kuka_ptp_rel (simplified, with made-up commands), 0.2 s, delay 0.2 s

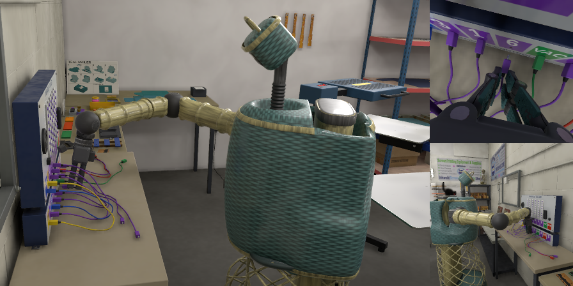R joints 93 35 89 104 -91 -77 46, 757 -13 56, 15 20 -97, 40 -91 -13, 12. Torso joints 543. Base. Camera 46 1353 694, 14 -95 -30, -99 -16 5

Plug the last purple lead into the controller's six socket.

PTP_REL {A1 0.08, A2 -0.52, A3 -0.11, A4 -0.83, A5 0.14, A6 0.05, A7 -0.32}
GRIP(0.0)
